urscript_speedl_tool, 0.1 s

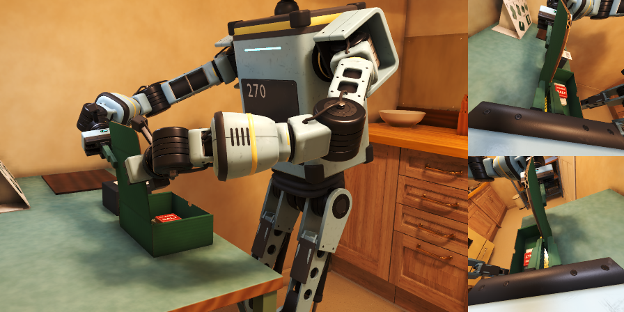R -286 224 1054, 53 43 -73, -83 10 -54, 9. L -196 226 912, -43 43 79, 85 -11 52, 6. Base. Camera 1205, 0 19 98, 100 -2 0

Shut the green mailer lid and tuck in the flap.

speedl(in_tool([-0.008, -0.002, -0.012, 0.00, 0.00, 0.00]), a=5) # right
rq_move(206) # right
speedl(in_tool([0.000, 0.000, 0.000, 0.00, 0.00, 0.00]), a=5) # left
rq_move(255) # left
set_base([0.000, 0.000, 0.00])
